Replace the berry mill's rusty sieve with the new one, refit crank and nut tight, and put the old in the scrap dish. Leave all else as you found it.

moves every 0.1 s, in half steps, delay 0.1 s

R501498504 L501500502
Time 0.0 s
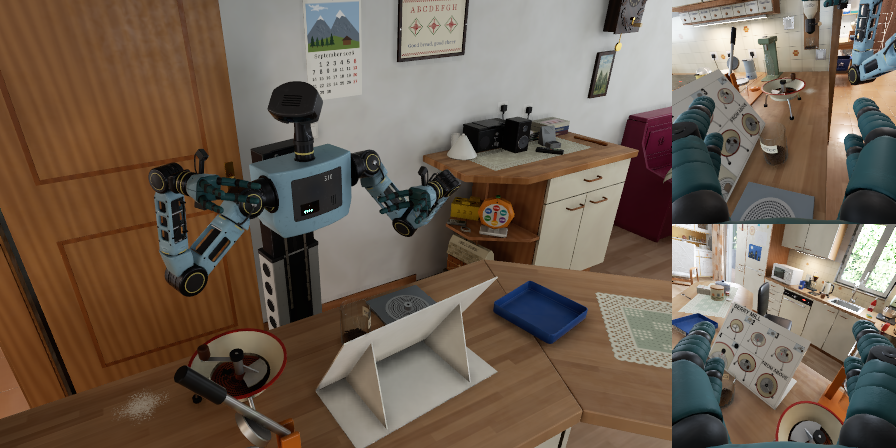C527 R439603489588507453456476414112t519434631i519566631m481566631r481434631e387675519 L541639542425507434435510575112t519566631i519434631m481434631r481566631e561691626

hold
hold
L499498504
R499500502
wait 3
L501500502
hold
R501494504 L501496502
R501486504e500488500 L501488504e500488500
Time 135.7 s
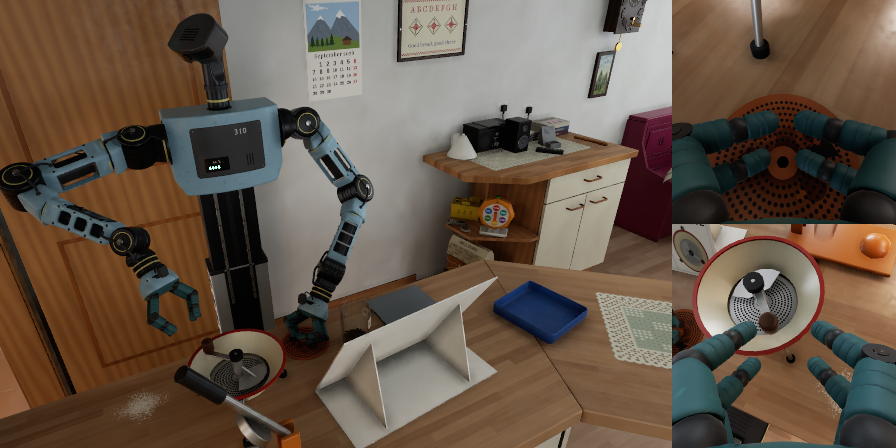C527 R404663455554572457434505425044t519470631i519530631m481530631r481470630e308595504 L466713488456567440419500559008t519514606i519490605m481482608r481517608e511643587

L496432557500496500500
L495428592502490499500i500499501
L497432615504480499500
L517440620504474499500m500508495
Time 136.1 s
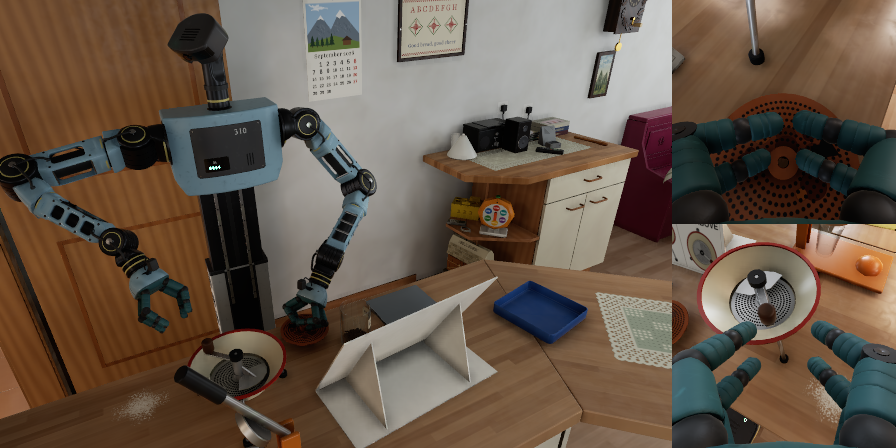C527 R400662457559567455439501421044t519470631i519531631m481530631r481470630e304593510 L466704495458567439418500557006t519514606i519491604m481483608r481517608e514640596

L544448611502472499500r500493496
L584458590501468498500
L616468571501466498500
L641480550501464498500
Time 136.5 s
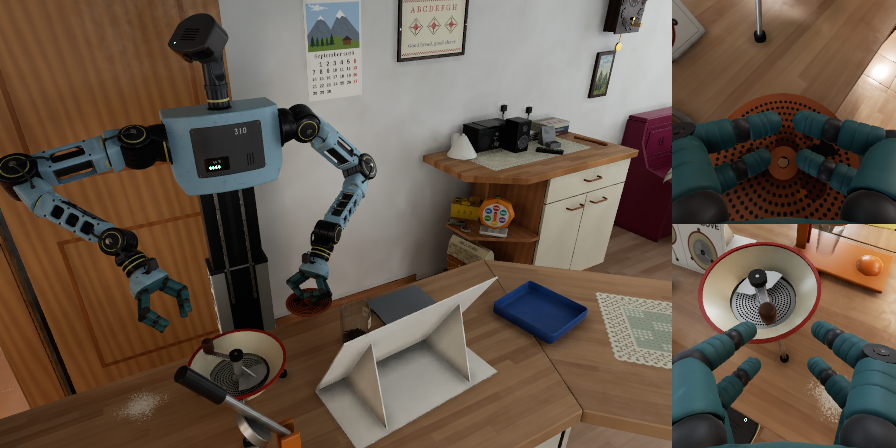C527 R400662457559567455439501421044t519470631i519531631m481530631r481470630e304593510 L471695513468568435410500544007t519514606i519491604m481483608r481517608e516633616

L655486531500464500500e527430547
L662492517500464500500m500508496e517446533
L664496510499462498500e514458521
L665498506498462499500e515462510
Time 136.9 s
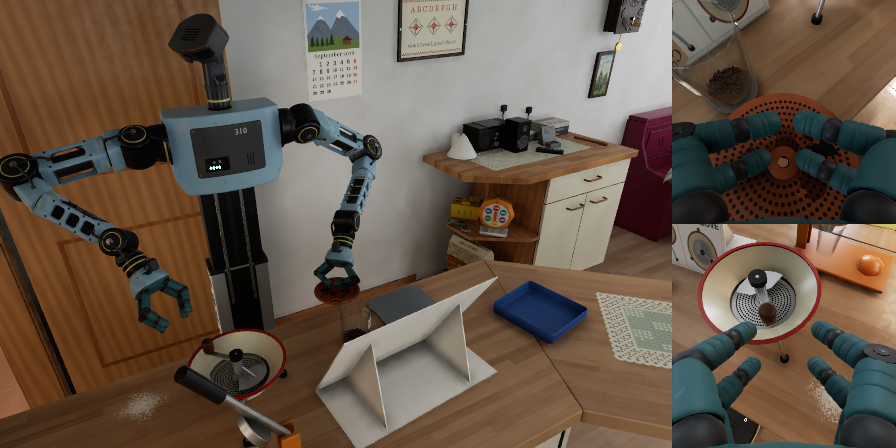C527 R400662457559567455439501421044t519470631i519531631m481530631r481470630e304593509 L495692519480569430404499526007t519514606i519491604m481483608r481517608e521620624

L666500504498460499500e517468502
L666498502496460499500
L664498502496462499500
L656498502496466499500
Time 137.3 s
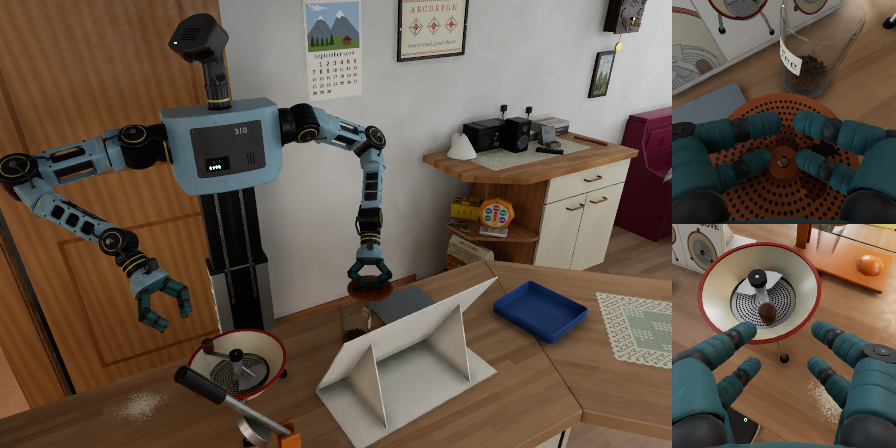C527 R400662457559567455439501421044t519470631i519531631m481530631r481470630e304593509 L521692520495568427400499506007t519513606i519491604m481483608r481517608e525614625

L641498502496472499500
L612498501r500493496
L585498502498488499500
L554498502
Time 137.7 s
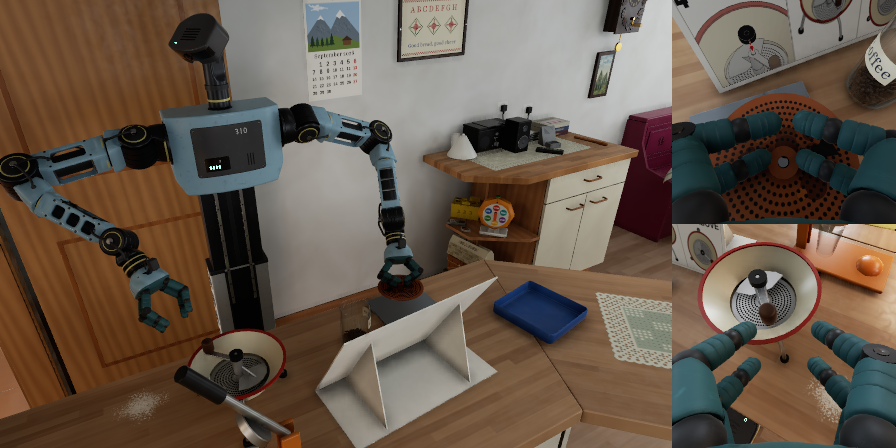C527 R400662457559567455439501421044t519470631i519531631m481530631r481470630e304593509 L543693520506567426400499491007t519514606i519491604m481483608r481517608e530608620

Lm500507496
hold
hold
Lt500500499
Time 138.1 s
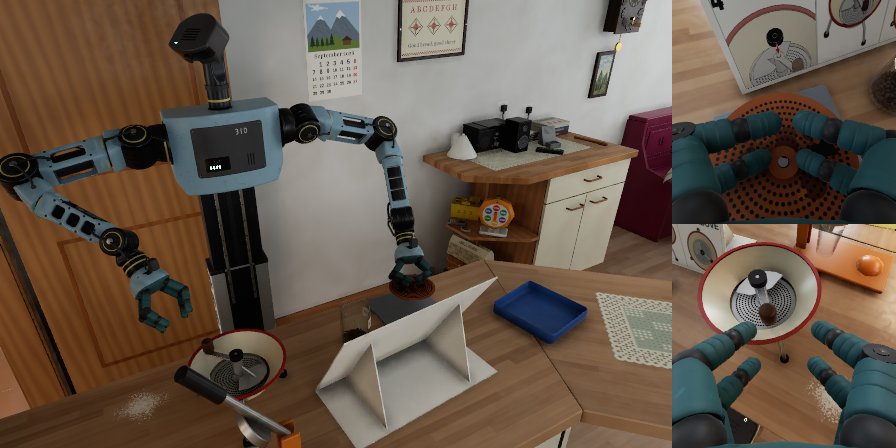C527 R400662457559567455439501421044t519470631i519531631m481530631r481470630e304593510 L550693520508566426401499488007t519513606i519491604m481483608r481517609e533605617

Lt500500499
Lt500500499
Lm500507495r500493495
R496500501 Lt500499499m500508495
Lr500492495
Li500501500
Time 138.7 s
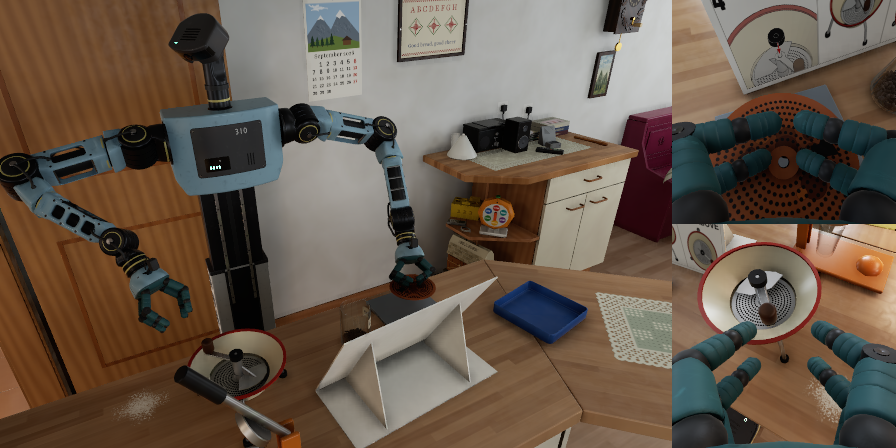C527 R400662457559567455439501421044t519470631i519531631m481530631r481470630e304593510 L550693520509566426401499488008t519514606i519491604m481483608r481517608e533605617

Lt500499499
hold
Li500499500
Lr500493495
Li500499501m500507496
Lt500500499r500493496 B500501500
Lt500500499 B500503500
Lt500500499 B500505500
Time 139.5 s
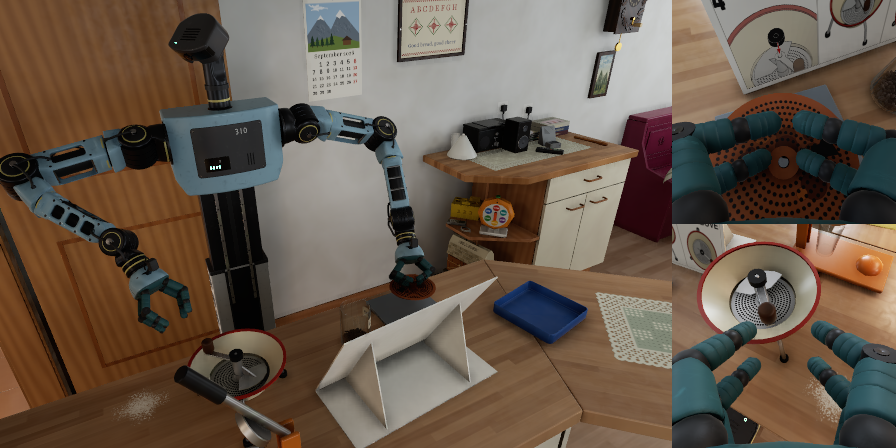C527 R400662457559567455439501421044t519470631i519531631m481530631r481470630e304593510 L550693520509566426401499488007t519513606i519490605m481483608r481517608e533605617

B500507500
Li500500499m500508495r500493495 B500508501
Lt500499499i500501499 B501509501
Lr500492495 B501509501
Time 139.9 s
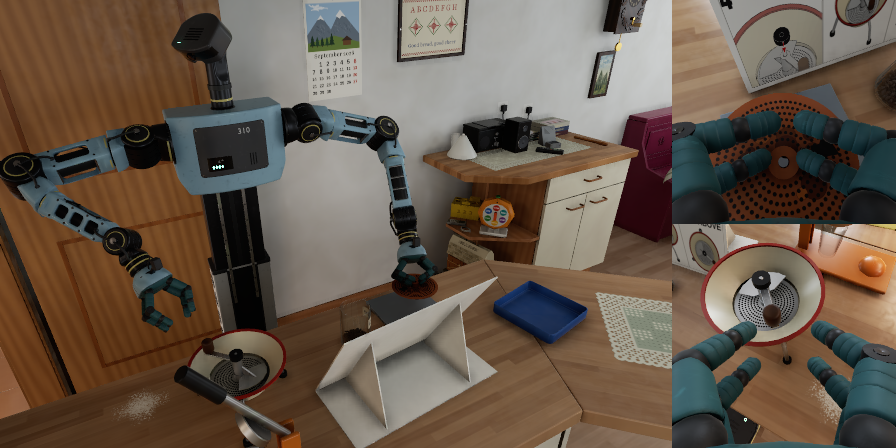C527 R402662458559567455439501421044t519470631i519531631m481530631r481470630e307593511 L553692521509566426401500488008t519514606i519490605m481483608r481517608e535605618

B500510500
B500511500
B501511500
Lr500493495 B501510501
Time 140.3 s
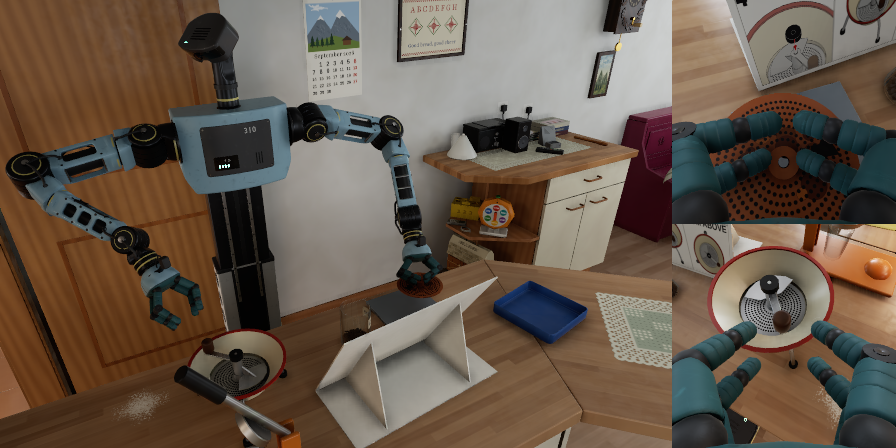C527 R407662459559567455439501421044t519470631i519531631m481530631r481470630e311593512 L557693523509566426401500488007t519514606i519491604m481483608r481517608e539605620

B500510501
Li500499500 B500510501
Lm500507496 B500509500
R499498502 B500507500
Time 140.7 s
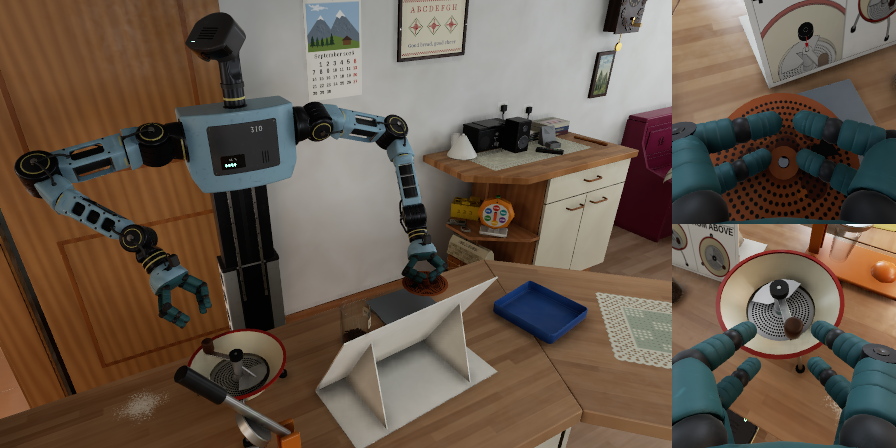C527 R411662461559567455439501420044t519470631i519531631m481530631r481470630e315593513 L561693525509566426401499488007t519514606i519491604m481483608r481517608e543605621

B500506500
Lm500508495 B501504501
Li500501500 B500503500
hold
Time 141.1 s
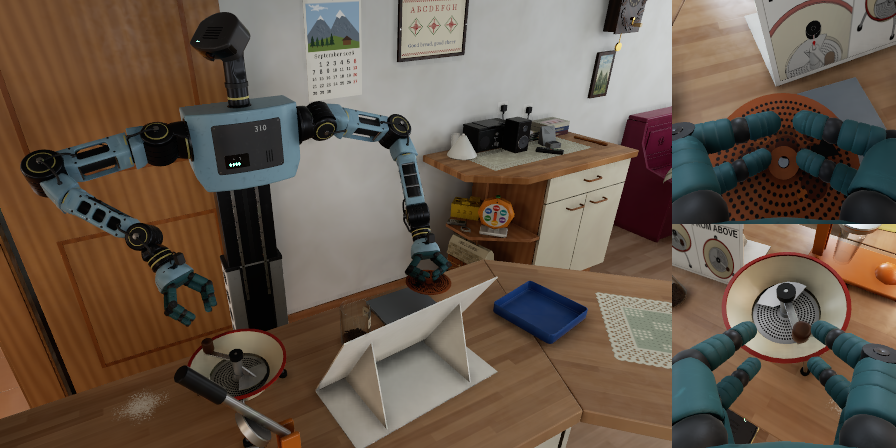C527 R414662462559567455439501420044t519470631i519531631m481530631r481470630e317593514 L563693526509566426401499488008t519514606i519490604m481483608r481517608e545605622

hold
B501502501
B501504501
B500506500
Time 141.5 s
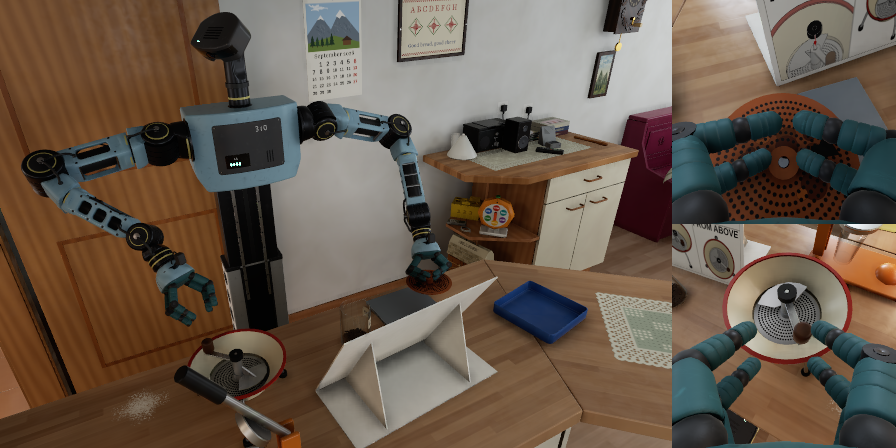C527 R414662462560567455439501420044t519470631i519531631m481530631r481470630e318593514 L564692526509566426401500488007t519514606i519491604m481483608r481517608e546605623

Li500499500 B500507500
B500509501
Lm500507496 B500509501
B500510500
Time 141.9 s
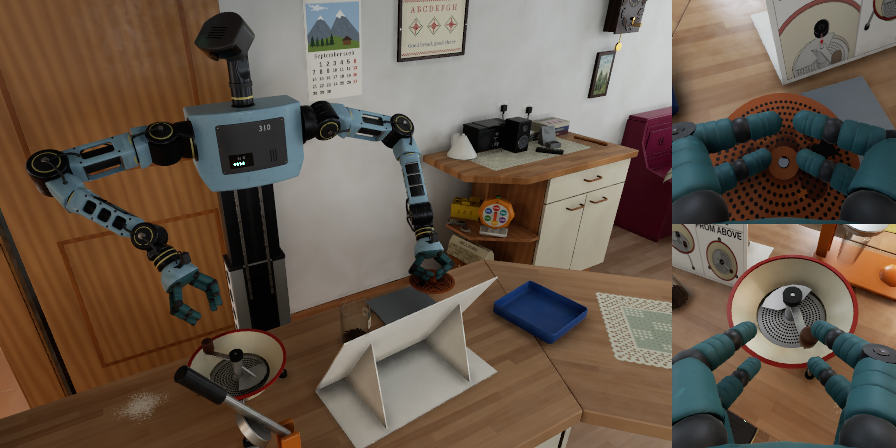C527 R417662463560567455440501420044t519470631i519531631m481530631r481470630e321593515 L567693527509566426401499487007t519514606i519490604m481483608r481517608e548605624

Lm500508495 B501510500
Li500501500 B501511501
B501511501
B500510500
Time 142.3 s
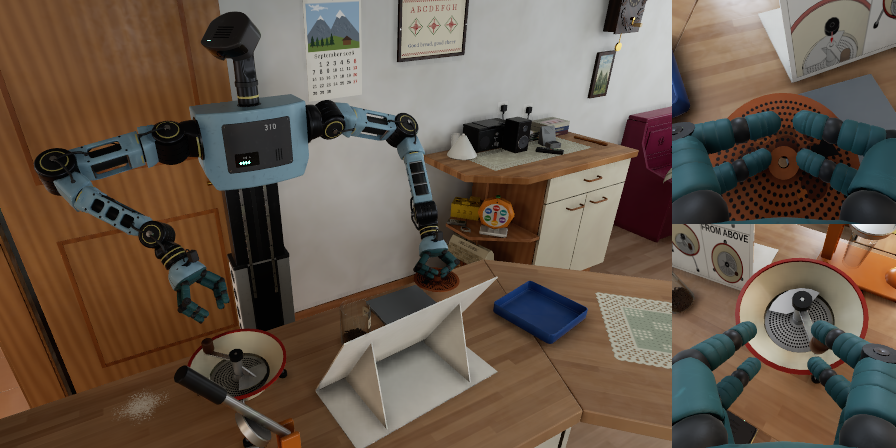C527 R421662464560567456440501420044t519470631i519531631m481530631r481470630e325593516 L571692529509566426401500487008t519514606i519490604m481483608r481517608e552605625

B500509500
B500509501
Li500499500 B500508501
B500506500
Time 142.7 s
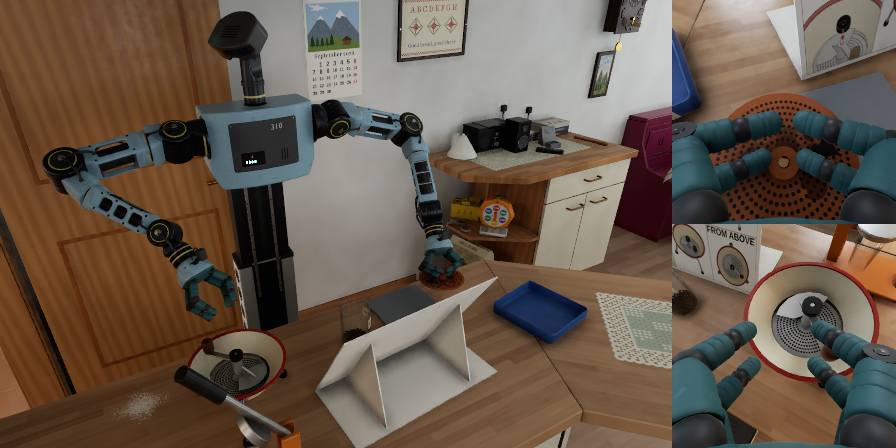C527 R425662466560567456440501420044t519470631i519531631m481530631r481470630e329593518 L575693531509566426401499487007t519514606i519491604m481483608r481517608e556605627

Lm500507496 B500504500
B501503500
Lm500508495
Li500501500
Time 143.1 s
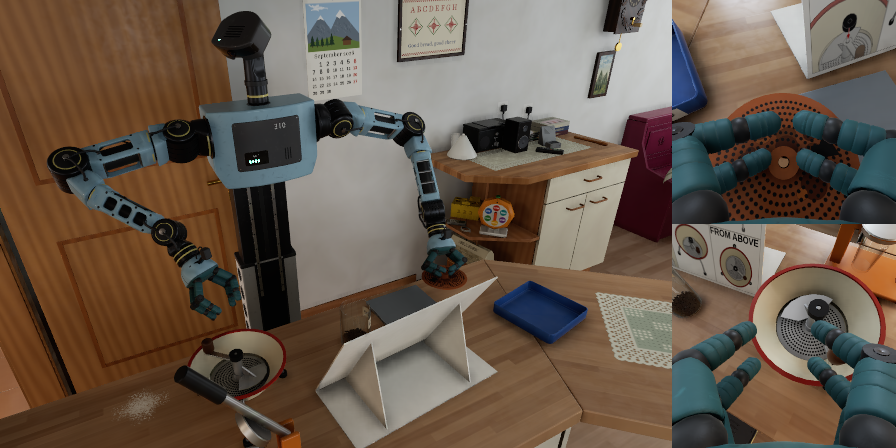C527 R427662467560567456440501420044t519470631i519531631m481530631r481470630e330593518 L577693532509566426401499487008t519514606i519490604m481483608r481517608e558605628

B500502500
B500504500
B500506501
L501498504 B500507501
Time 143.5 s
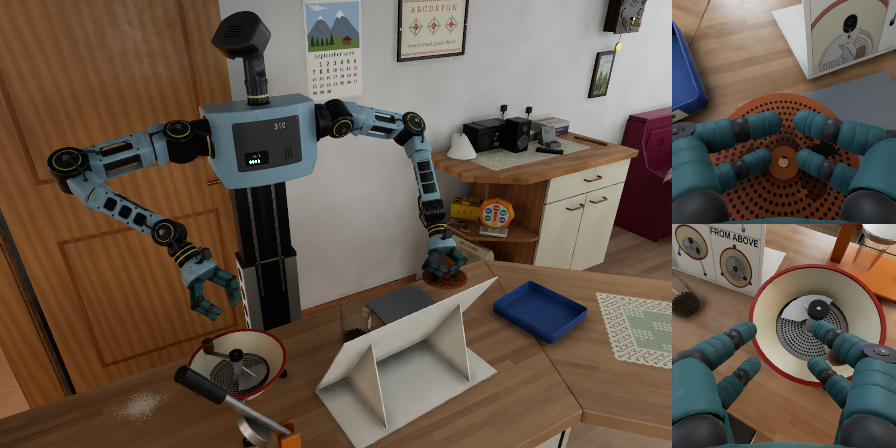C527 R427662467560567456440501420044t519470631i519531631m481530631r481470630e331593519 L577692532509566426401500487007t519514606i519491604m481483608r481517608e559605628

Li500499500 B500509501
B500510500
Lm500507496 B500510500
B501510500
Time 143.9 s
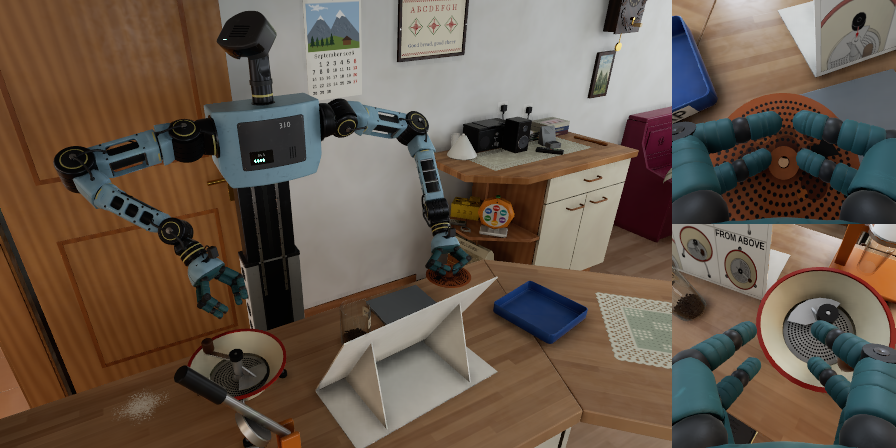C527 R431662468560567456440501420044t519470631i519531631m481530631r481470630e335593520 L581692534510566426401499487007t519514606i519490604m481483608r481517608e562605630

Lm500508495 B501511501
Li500501500 B500511501
B500510501
B500509500
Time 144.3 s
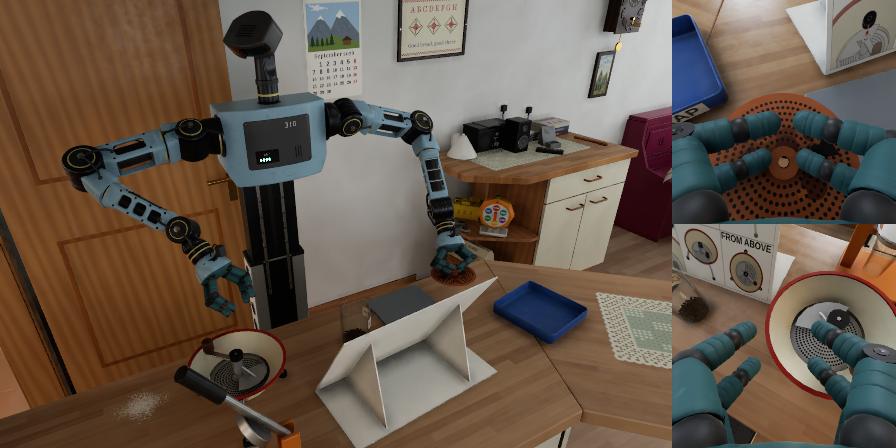C527 R436662470560567456440501420044t519470631i519531631m481530631r481470630e339593521 L585692535510566426401500487008t519514606i519490604m481483608r481517608e566605632

B501508500
B500507500
B500506501
Li500499500 B500505501
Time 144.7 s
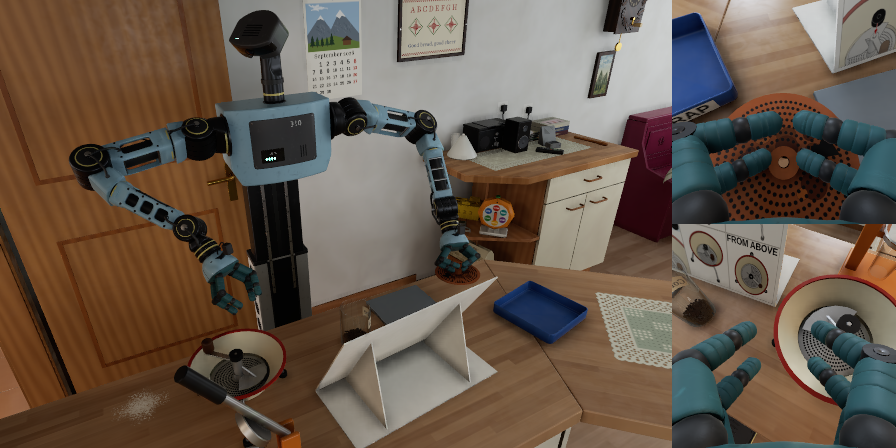C527 R439662471560567456440501420044t519470631i519531631m481530631r481470630e342593522 L588692537510566426401499487007t519514606i519491604m481483608r481517608e569605633

Lm500507496
hold
B500501500
Lm500508495 B500503500
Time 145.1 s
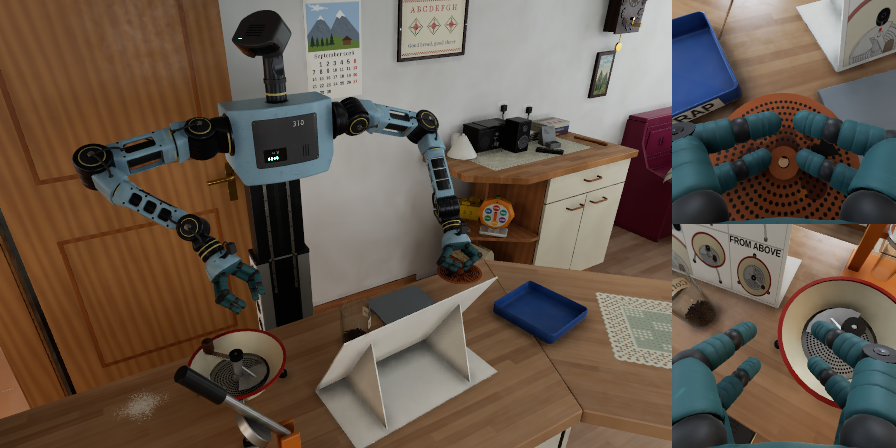C527 R441662472560567456440501420044t519470631i519531631m481530631r481470630e343593523 L590693538510566426401499486007t519514606i519490604m481483608r481517608e570605634

Li500501500 B500505500
B500506500
B500507500
B501508501
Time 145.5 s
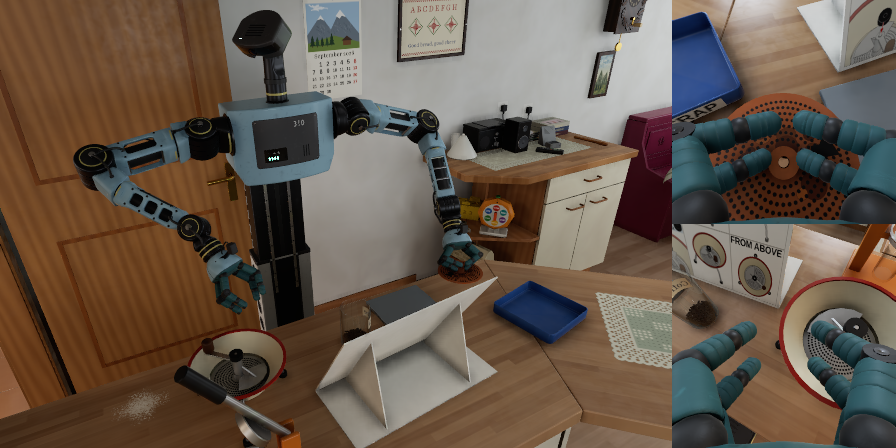C527 R442662472560567456440501420044t519470631i519531631m481530631r481470630e345593523 L591692538510566426401500486007t519514606i519491604m481483608r481517608e572605634

B501510501
Li500499500 B500510500
Lm500507496 B500511500
B500511501
